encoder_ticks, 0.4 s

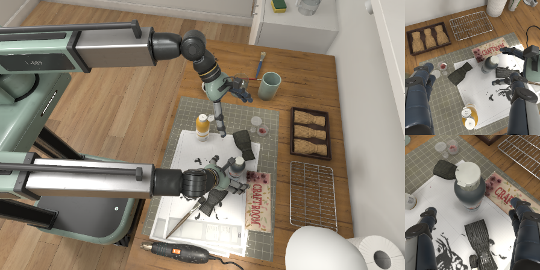R joints -12 79 235 28 -52 39, 778 72 112, 39 46 -79, 76 -64 0, 126, tips 0 -73 146, 12 72 147, -12 73 147. L joints 9 94 162 21 -63 54, 760 204 273, 56 -23 -80, -39 -92 -1, 126, tips 0 75 146, 12 -74 147, -12 -74 147. Torso joints 666. Camera 734 -198 875, -9 46 -88, 98 19 0
1917,2952,235,2371,1456,2497,126,0,-73,146,12,72,147,-12,73,147,2149,3119,162,2283,1333,2658,126,0,75,146,12,-74,147,-12,-74,147,666

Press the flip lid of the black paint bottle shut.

1957,3002,183,2363,1385,2489,126,0,-75,146,12,74,146,-12,74,147,2155,3134,156,2276,1309,2669,126,0,75,145,12,-74,147,-12,-74,147,666
